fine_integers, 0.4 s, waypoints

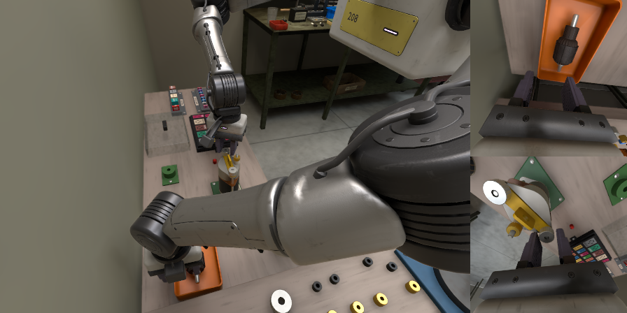R 422 -5 165, 0 0 -100, 86 -52 0, 28. L 589 265 101, 0 0 -100, -100 4 0, 50. Base. Camera 542 468 591, -21 -69 -69, -96 27 3
42171,-488,16519,27326,15451,-8,2821,58891,26469,10142,21759,-22652,-14,5040,0,0,0

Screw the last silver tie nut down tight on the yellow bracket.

43360,-588,16496,17344,26173,13,2821,58915,26438,10161,21761,-22646,-8,5040,-2,1,1
